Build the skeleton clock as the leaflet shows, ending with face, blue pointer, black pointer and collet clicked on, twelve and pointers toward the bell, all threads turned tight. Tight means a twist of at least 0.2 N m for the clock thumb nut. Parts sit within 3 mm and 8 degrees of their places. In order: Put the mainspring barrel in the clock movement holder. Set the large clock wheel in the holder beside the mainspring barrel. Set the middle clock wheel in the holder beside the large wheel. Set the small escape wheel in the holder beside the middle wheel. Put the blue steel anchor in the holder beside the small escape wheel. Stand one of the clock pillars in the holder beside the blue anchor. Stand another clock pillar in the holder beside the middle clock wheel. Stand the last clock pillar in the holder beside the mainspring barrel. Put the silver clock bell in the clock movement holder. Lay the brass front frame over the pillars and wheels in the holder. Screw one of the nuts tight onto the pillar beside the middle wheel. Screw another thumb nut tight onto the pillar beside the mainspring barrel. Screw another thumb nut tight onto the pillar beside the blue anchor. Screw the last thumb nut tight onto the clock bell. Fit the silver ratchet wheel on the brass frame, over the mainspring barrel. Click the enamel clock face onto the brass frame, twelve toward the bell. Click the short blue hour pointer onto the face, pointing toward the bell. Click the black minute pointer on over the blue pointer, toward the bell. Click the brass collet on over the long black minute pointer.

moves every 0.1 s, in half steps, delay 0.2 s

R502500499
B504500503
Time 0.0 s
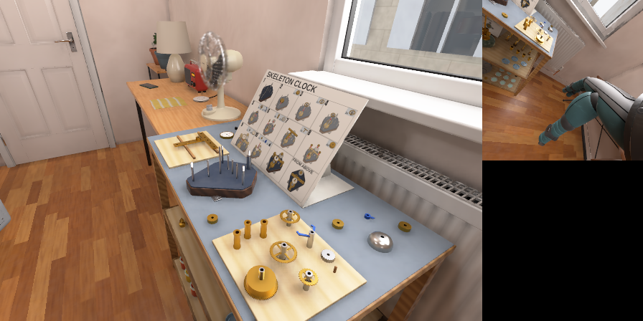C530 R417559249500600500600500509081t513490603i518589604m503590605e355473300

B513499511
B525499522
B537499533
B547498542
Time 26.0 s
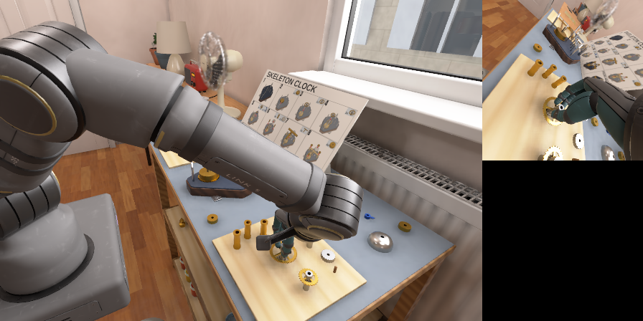C530 R522593334500600500489500599008t513529605i520550605m506550605e458512309

hold
Rt500507498i499500499m499497499
hold
hold
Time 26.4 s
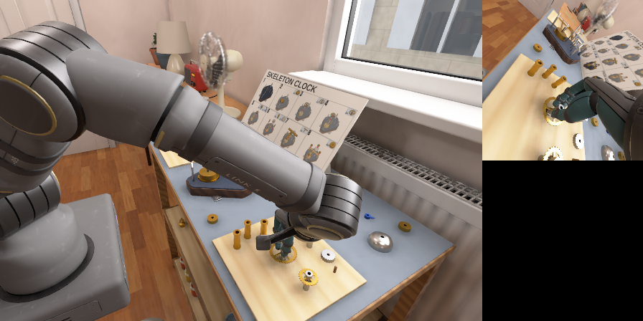C530 R522593334500600500489500599006t512529605i521545606m506549606e458512309

R500486500t501505499i500499500
R500472500
R499458503
R495450510
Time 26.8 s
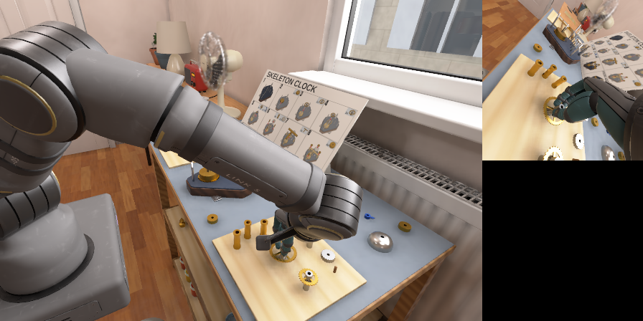C530 R522593334500600500489500599005t512531605i520548605m505549606e458512309

R486438530
R473430555
R460428579
R451432599
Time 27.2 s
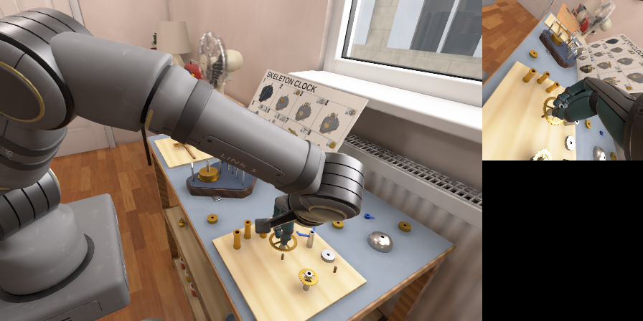C530 R521586335500600500489500599004t513531605i521547606m505549606e455508311

R442438611t499504499i499497499
R440444620
R436450622
R438456623
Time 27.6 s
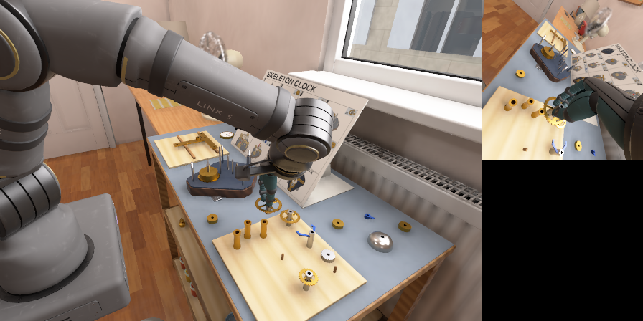C530 R513574350500600500489500599004t513531605i521547606m505549606e446501317

R436460624
R436462624
R436466624
R438470623
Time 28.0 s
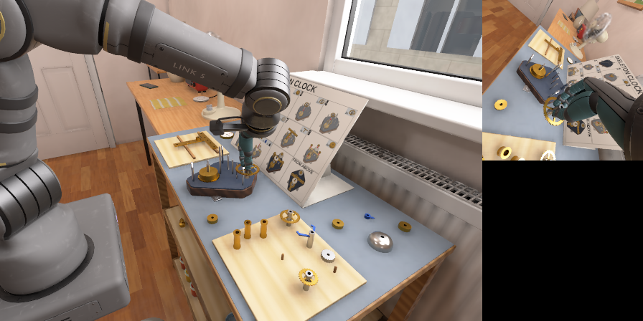C530 R503566370500600499489501599004t512531605i520546606m505549606e437496324

R441476617
R445484605
R456494584
R468504562
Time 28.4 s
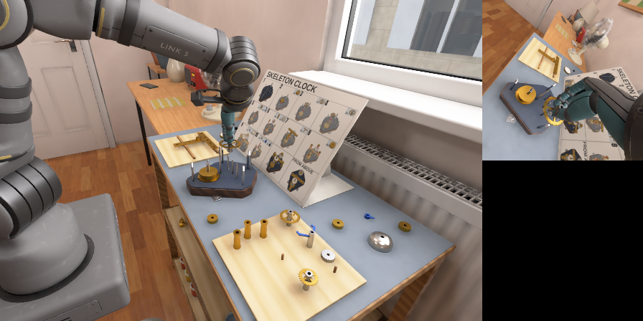C530 R493561391500600499489501599004t512531605i520546606m505549606e433494329

R481512538
R492516517
R499516506
R500514500
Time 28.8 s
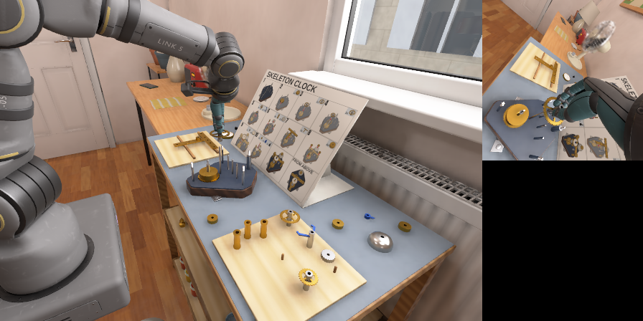C530 R486561403500600499489501599004t512531605i520546606m505549606e432494331

hold
R502504499
R502502499
hold
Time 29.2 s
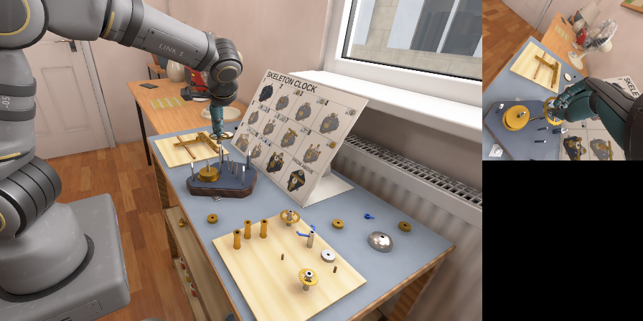C530 R486564403500600500489500599004t512531605i520546606m505549606e433494331

hold
hold
R502502499
R503504498
R503506498
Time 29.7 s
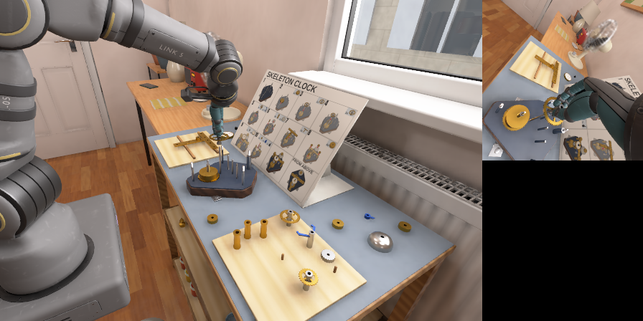C530 R486564403500600500489500599004t512531605i520546606m505549606e433495331

R502508499
R502508499
R500506500
R500506500
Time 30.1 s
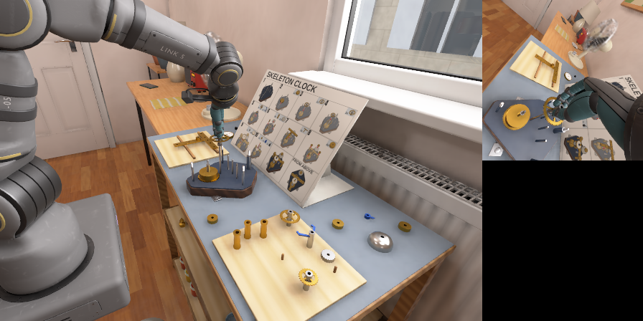C530 R486565403500600500489500599004t512531605i520546606m505549606e434495331

hold
R502504499
R502504499
hold
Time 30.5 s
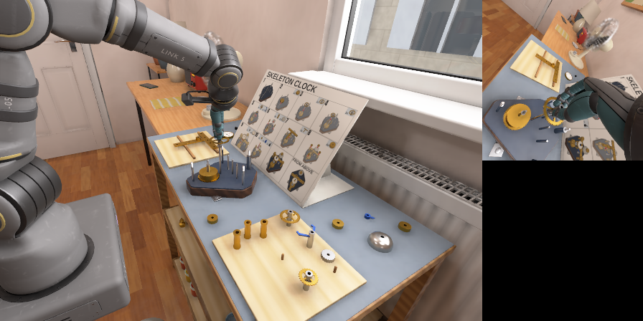C530 R486566403500600500489500599004t512531605i520546606m505549606e434495331

hold
hold
R499502498
R499506498
R499510498t501505499i499499499
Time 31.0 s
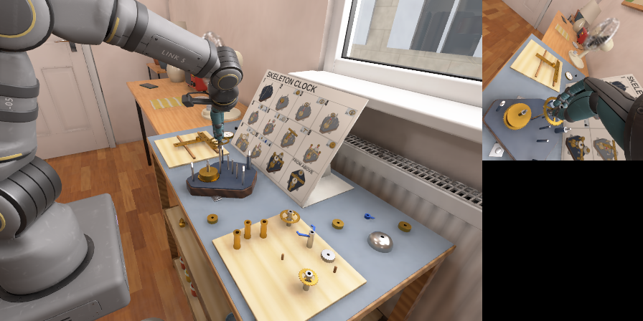C530 R486567403500600500489500599004t512531605i520546606m505549606e435495331

R502514499
R502522499
R502528499
R500536500
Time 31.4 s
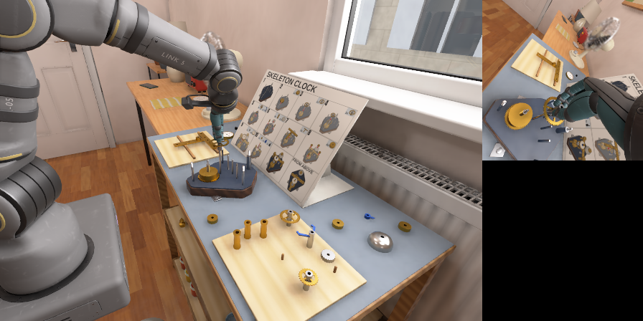C530 R486568403500600500489500599004t512531605i520547605m505549606e435495331

R500542500
R500546500
R502548499
R501548497
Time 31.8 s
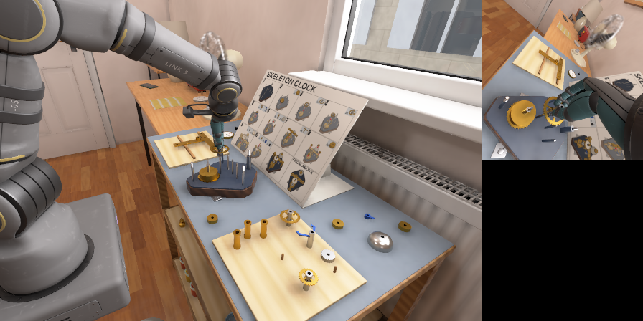C530 R486574403500600500489500599004t512531605i520547605m505549606e437496331

R501546497
R500542500
R500538500
R500530500
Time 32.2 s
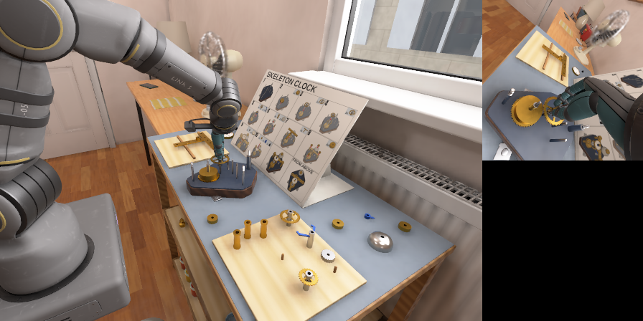C530 R486582403500600500489500599004t512531605i520547605m505549606e441498331

R500520500
R502510499
hold
hold
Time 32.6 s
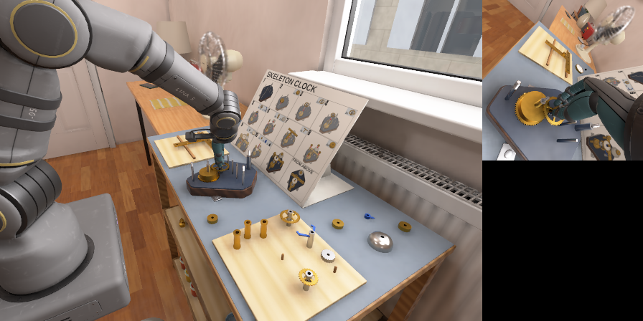C530 R486588403500600500489500599004t512531605i520547605m505549606e444499332

Rt500503499m500498499
Rt500501500i500499500m500499500
Rt500499500i500501500m500501500
Rt500499500i500502500m500502500
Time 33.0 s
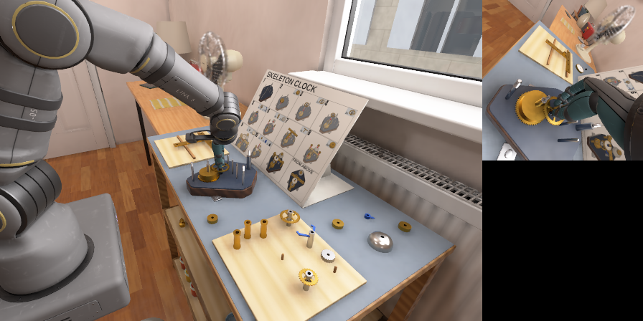C530 R486588403500600500489500599004t512531605i520547605m505549606e444499332

Rt500498500i500503500m500502500
Rt500497500i500503500m500503500
R500500500t500493500i500505500m500505500
Rt500492499i500507500m500506499
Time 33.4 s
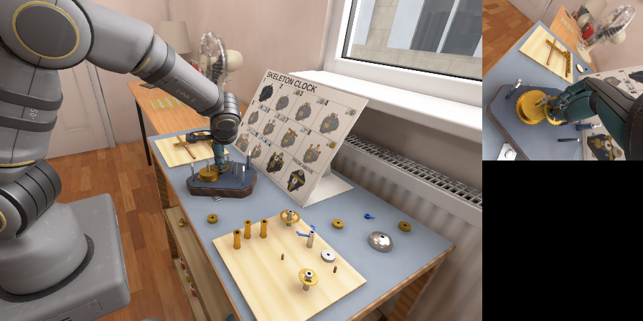C530 R486588403500600500489500599008t512530605i520549605m505551606e444499332

Rt500495499i500505500m500503499
hold
hold
hold
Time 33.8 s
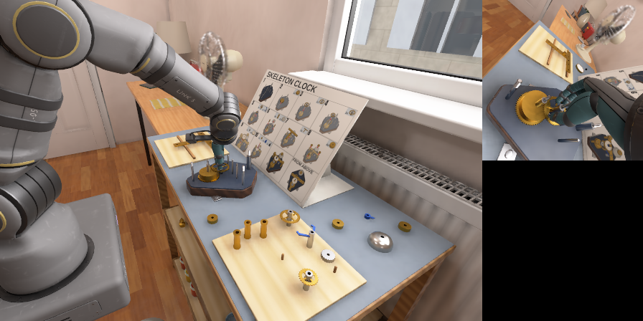C530 R486588403500600500489500599020t512523605i520555605m505556605e444499332

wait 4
R502496499
R502482499
R502466499
R500446500
R500430500
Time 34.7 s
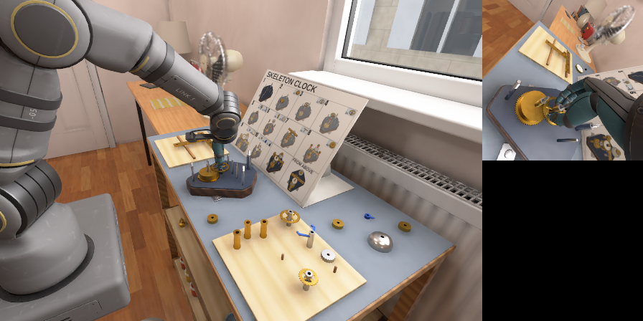C530 R486587403500600500489500599021t512522605i520556605m505556605e444499332

R501420497
R508422490500502500500
R532440468500510500500
R559466440500520500500
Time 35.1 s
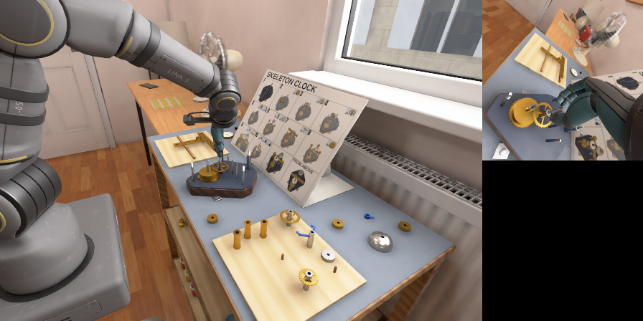C530 R486576403500600500489500599021t512522605i520556605m505556605e439496331

R581488417501526502500
R590504406501530502500
R594514402500532500500
R596518401500532500500
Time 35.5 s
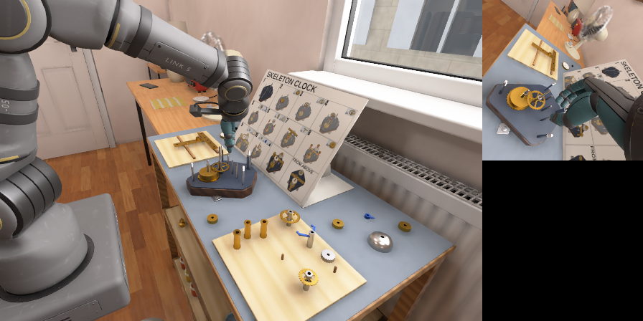C530 R495570393500600500500500600021t512522605i520556605m505556605e436495330

R594524402499532498500
R594526402499532498500
R591530404500532500500
R589534408500530500500
